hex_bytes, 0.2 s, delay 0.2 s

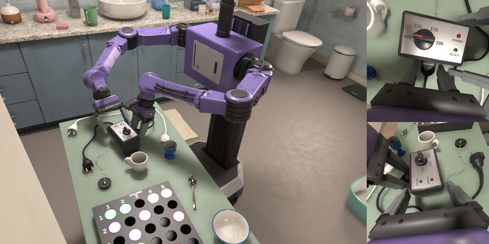R -227 690 812, 47 67 -57, -78 0 -63, 94. L -143 703 805, -24 95 -20, -63 0 78, 48. Base. Camera 742, 4 62 78, 100 -6 0

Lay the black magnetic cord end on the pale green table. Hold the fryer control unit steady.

800800800800800800626801801806800800800E44800800800
